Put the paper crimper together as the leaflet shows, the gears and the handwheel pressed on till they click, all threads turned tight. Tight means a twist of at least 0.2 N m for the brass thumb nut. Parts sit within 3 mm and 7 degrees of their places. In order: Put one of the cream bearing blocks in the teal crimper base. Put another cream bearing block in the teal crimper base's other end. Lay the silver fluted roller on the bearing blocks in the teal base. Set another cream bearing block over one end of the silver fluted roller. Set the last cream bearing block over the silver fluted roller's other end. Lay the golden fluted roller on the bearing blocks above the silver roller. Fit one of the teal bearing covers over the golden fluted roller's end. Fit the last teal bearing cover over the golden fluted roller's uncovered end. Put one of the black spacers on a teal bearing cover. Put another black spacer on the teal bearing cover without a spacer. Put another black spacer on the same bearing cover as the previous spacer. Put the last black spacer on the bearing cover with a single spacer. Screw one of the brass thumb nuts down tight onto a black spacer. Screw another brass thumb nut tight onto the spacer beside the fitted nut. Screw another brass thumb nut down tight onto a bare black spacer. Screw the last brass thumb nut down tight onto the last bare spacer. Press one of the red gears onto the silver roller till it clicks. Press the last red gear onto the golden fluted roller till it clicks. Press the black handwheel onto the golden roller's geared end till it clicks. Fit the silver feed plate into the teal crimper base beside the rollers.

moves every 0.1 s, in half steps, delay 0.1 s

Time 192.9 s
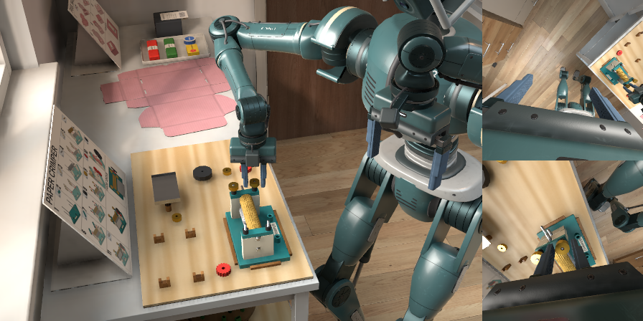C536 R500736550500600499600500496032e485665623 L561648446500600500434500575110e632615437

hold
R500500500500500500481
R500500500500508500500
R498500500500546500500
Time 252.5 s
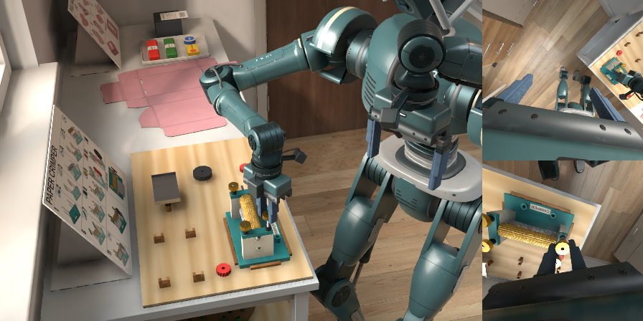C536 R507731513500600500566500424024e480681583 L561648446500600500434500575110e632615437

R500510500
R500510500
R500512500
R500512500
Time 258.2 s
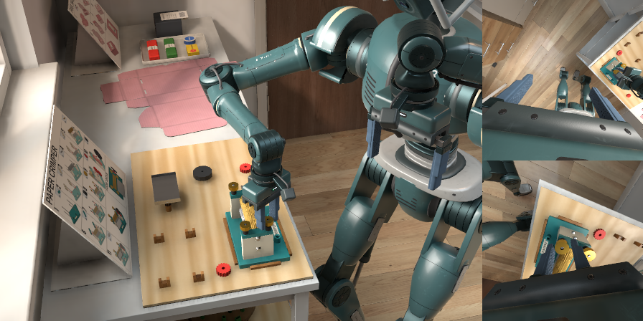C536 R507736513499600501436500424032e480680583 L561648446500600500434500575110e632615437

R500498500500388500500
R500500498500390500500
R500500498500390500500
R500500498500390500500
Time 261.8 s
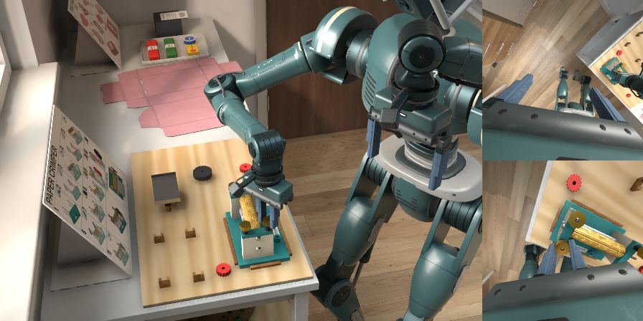C536 R507736513500600501432500573024e483688584 L561648446500600500434500575110e632615437

R500500500500614500500
R500500498500614500500
R500500498500614500500
R498500498500614500500
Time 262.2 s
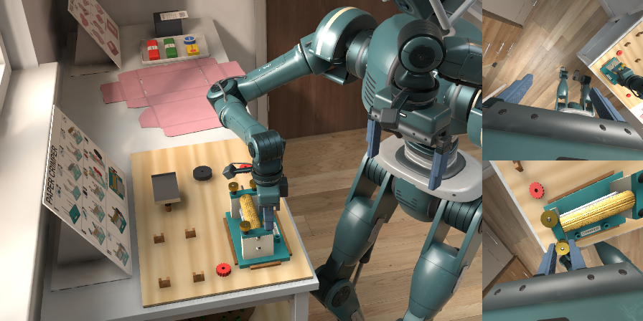C536 R507736513501600500506500600024e485692584 L561648446500600500434500575110e632615437

R498500500500614500500
R498500500500604500500
R498500500500568500500
hold
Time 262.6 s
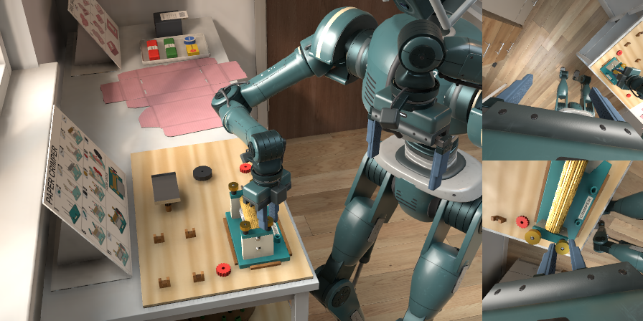C536 R507736513500600500576500565024e487697584 L561648446500600500434500575110e632615437

hold
hold
R500500500500500500510
R500500500500492500508
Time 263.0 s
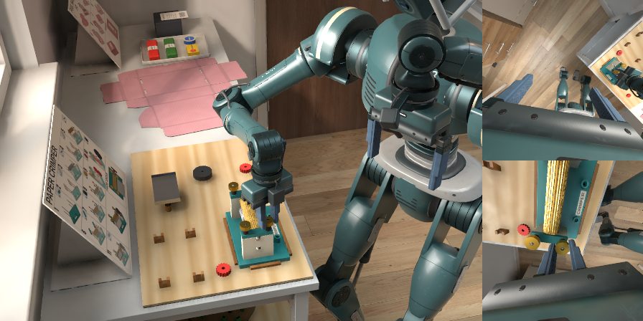C536 R507736513500600500583500555024e488698584 L561648446500600500434500575110e632615437

R500500500500454500500
R500500500500412500500
R500500500500392500500
R502500502500386500500
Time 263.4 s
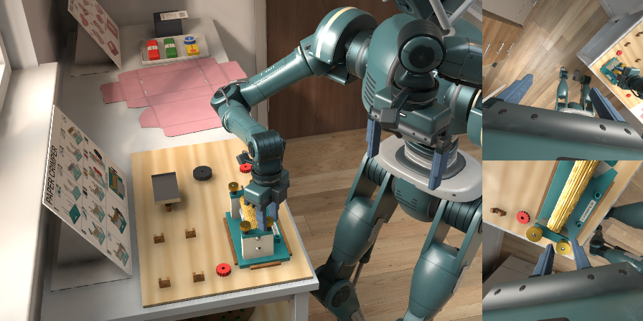C536 R507736513500600500562500579034e487696584 L561648446500600500434500575110e632615437

R502500502500386500500
R500500502500386500500
R498500502500386500500
R500500500500386500500
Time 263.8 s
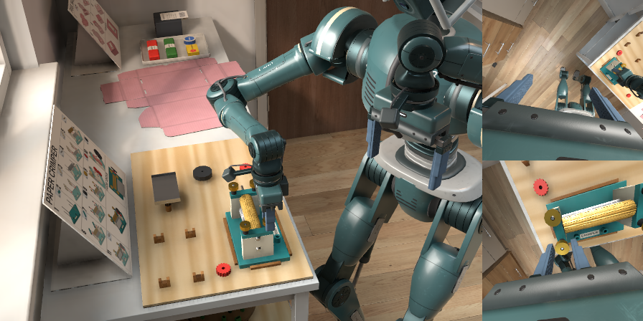C536 R507736513500600501474499597032e484691584 L561648446500600500434500575110e632615437

R500500500500388500500
R500500500500388498500
R498498502500388498500
R498500502500386500500
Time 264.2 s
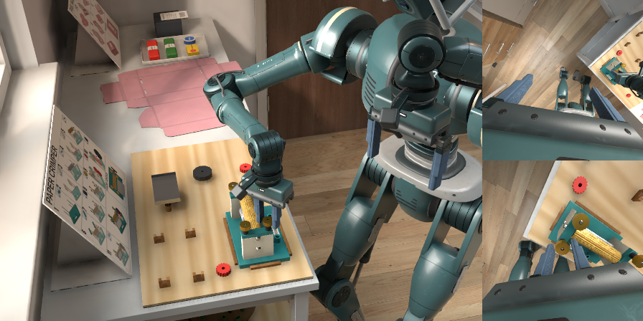C536 R507736514501600501412500547032e482687584 L561648446500600500434500575110e632615437

R500500500498386500500
R500500500500386500500
R498500500500386500500
R498500498500386500500
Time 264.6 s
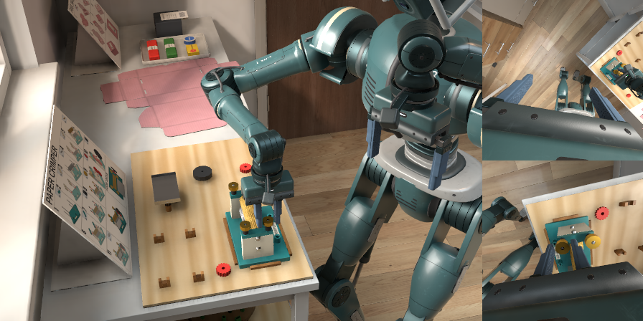C536 R507736514500600501406500467032e481683583 L561648446500600500434500575110e632615437

R498500498500388500500
R500500498500386500500
R500498500500386498500
R500498500500386498500e494478501
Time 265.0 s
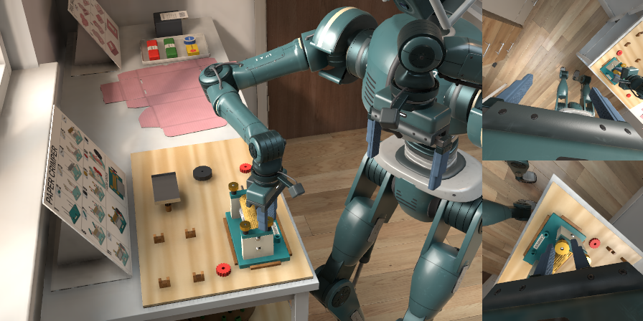C536 R507736513499600501460501408032e480680583 L561648446500600500434500575110e632615437

R500500498498388500500
R500500500500388500500
R500500500500386500500
R500500498500386500500
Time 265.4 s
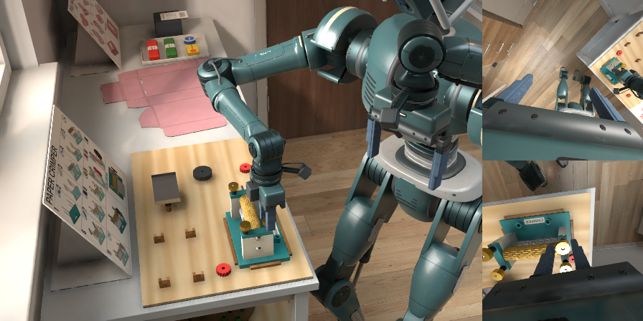C536 R507736513499600500540500408032e479676583 L561648446500600500434500575110e632615437

R502500498500388500500
R502500498500388500500
R500500500500386500500
R502500500500394500500
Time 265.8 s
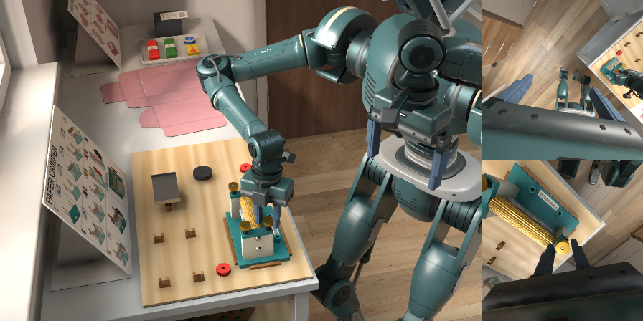C536 R507736513500600500594500467032e478673582 L561648446500600500434500575110e632615437

R500500500500434500500
R500500500500476500500
hold
R500500500500500500500
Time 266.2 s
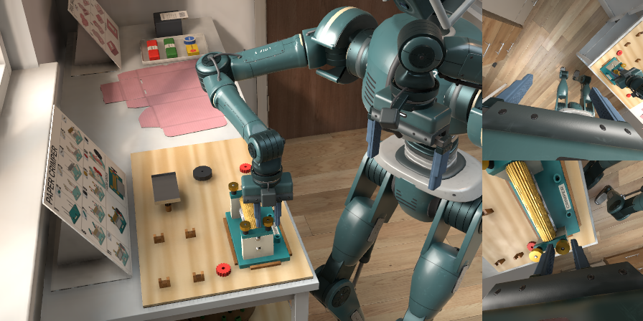C536 R507736513500600500600500507032e478672582 L561648446500600500434500575110e632615437

hold
R500500500500500500481
hold
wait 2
R500500500500508500500
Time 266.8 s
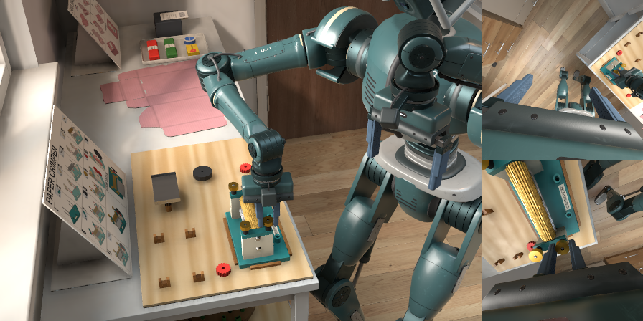C536 R507736513500600500600500507024e478672582 L561648446500600500434500575110e632615437

R498500500500546500500
R498500500500588500500
R498500500500608500500
R498500500500612500500e502506500
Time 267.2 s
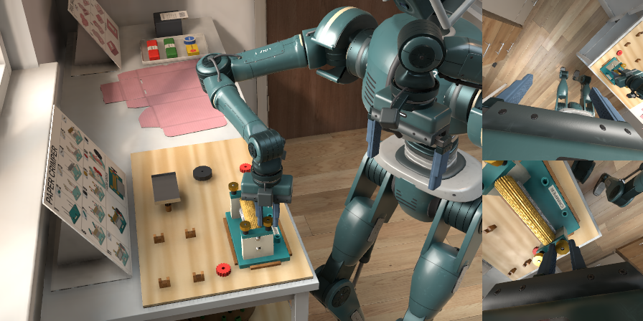C536 R507736513500600500599500485024e478673582 L561648446500600500434500575110e632615437

R498500500500614500500
R498500502500614500500
R498500502500612500500
R498500502502612500500
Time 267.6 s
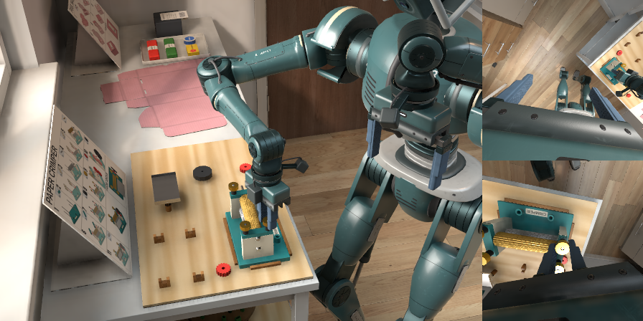C536 R507736513499600500548500412024e479675583 L561648446500600500434500575110e632615437

R498500502502612500500
R500500502500614500500
R500500502500612500500
R500500502502614500500
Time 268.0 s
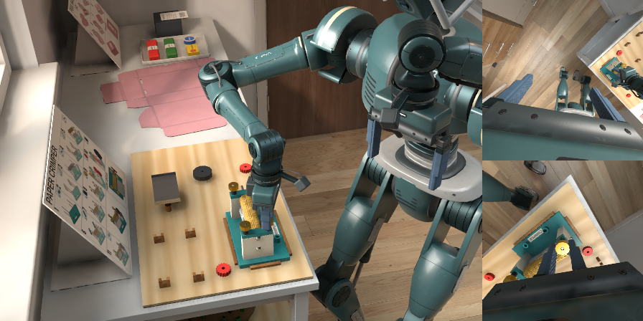C536 R507736513499600500469500405024e480678583 L561648446500600500434500575110e632615437

R500500502502612500500
R500500502500614500500
R500500502500612500500
R500500502502612500500
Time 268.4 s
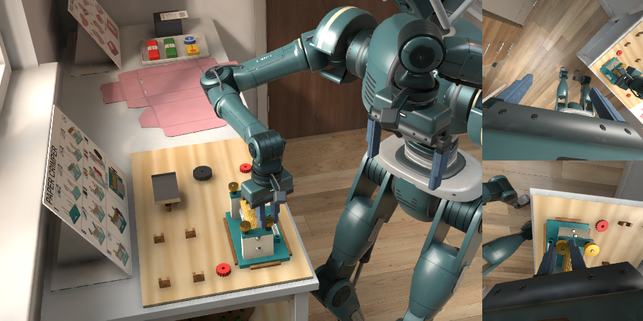C536 R507736514500600501409500459024e481682583 L561648446500600500434500575110e632615437

R500500500502612500500
R500500500500614500500
R500500500500614500500
R500500500500614500500e506514499
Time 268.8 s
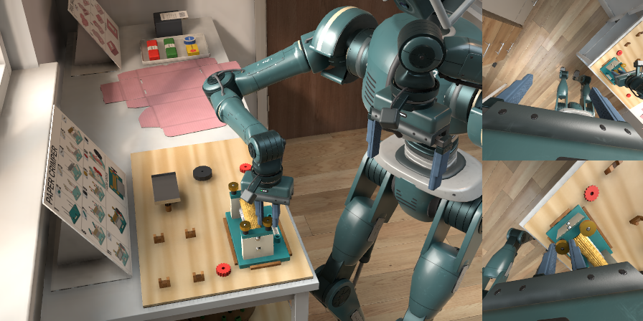C536 R507736514500600501408500538024e482686584 L561648446500600500434500575110e632615437

R500500500500612500500
R500500500500612500500
R500500500500612500500
R500500500500612500500
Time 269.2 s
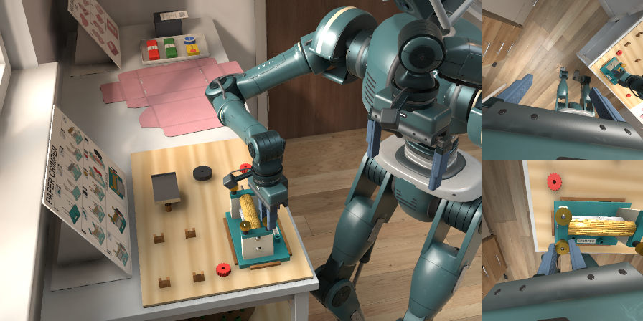C536 R507736513501600500466500594024e484690584 L561648446500600500434500575110e632615437

R500500500500614500500
R498500500500614500500
R498500500500612500500
R498500500500606500500
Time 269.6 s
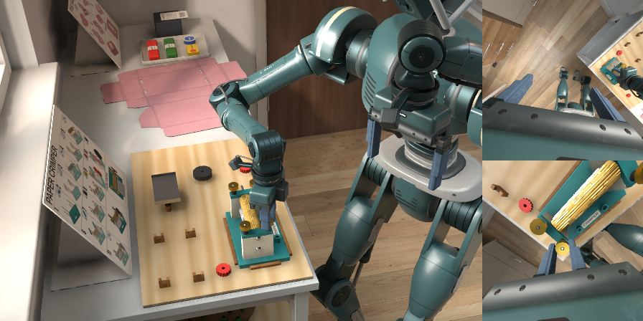C536 R507736513500600500546500589024e486695584 L561648446500600500434500575110e632615437

R498500500500568500500
R498500500500524500500
hold
hold
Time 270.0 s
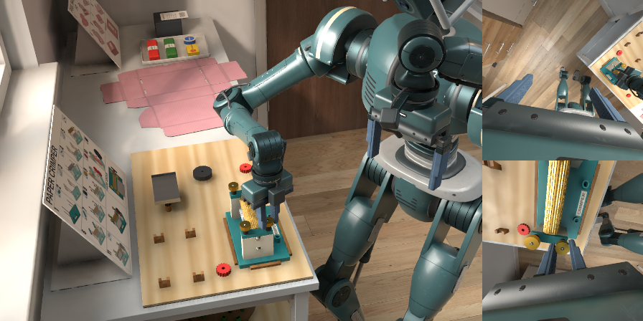C536 R507736513500600500583500556024e488698584 L561648446500600500434500575110e632615437

R500500500500500500510
R500500500500492500508
R502500500500454498500
R502500500500412500500
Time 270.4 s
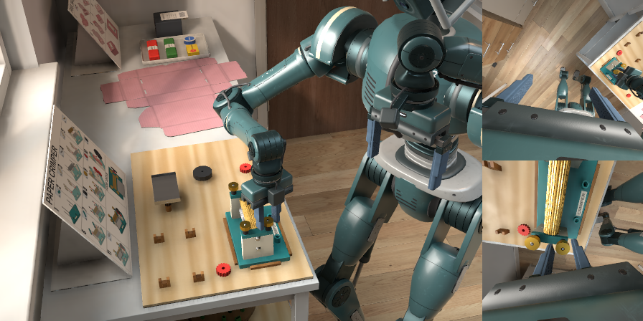C536 R507736513500600500582500557032e488698584 L561648446500600500434500575110e632615437

R500500500500390500500
R500500502500388500500
R500500502500386500500
R500500502500386500500
